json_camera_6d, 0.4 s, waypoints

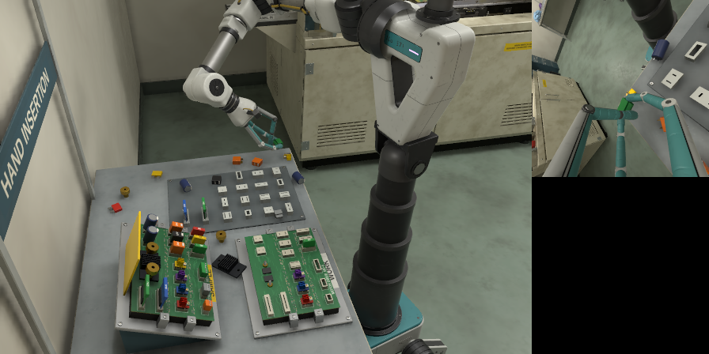R 43 -114 1503, 67 44 60, -69 66 29, 37, tips 0 29 179, 18 9 199, -21 14 200. Base. Camera 892, -1 -79 -61
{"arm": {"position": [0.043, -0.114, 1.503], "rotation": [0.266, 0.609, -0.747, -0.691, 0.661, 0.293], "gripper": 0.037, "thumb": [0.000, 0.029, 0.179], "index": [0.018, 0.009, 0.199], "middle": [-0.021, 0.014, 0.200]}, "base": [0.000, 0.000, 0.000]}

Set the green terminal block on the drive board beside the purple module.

{"arm": {"position": [0.018, -0.112, 1.478], "rotation": [-0.060, 0.856, -0.513, -0.793, 0.271, 0.545], "gripper": 0.022, "thumb": [0.000, 0.030, 0.179], "index": [0.008, 0.008, 0.197], "middle": [-0.010, 0.011, 0.198]}, "base": [0.000, 0.000, 0.000]}
